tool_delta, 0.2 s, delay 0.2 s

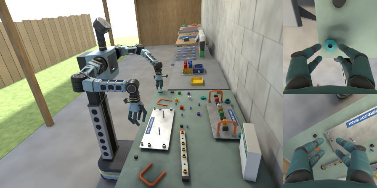R -88 576 862, 1 100 0, 65 0 76, 29, tips 19 -23 131, 19 23 131, -19 23 131, -19 -23 131. L 96 709 1620, 0 100 0, -25 0 -97, 42, tips 19 29 131, 19 -29 131, -19 -29 131, -19 29 131. Base. Camera 1607, -5 43 90, 99 12 0

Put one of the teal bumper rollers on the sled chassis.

R500500500500500500501t500499500i500500500m500500500r500500500 L502501539500500500497t500497500i500503500m500503500r500497500
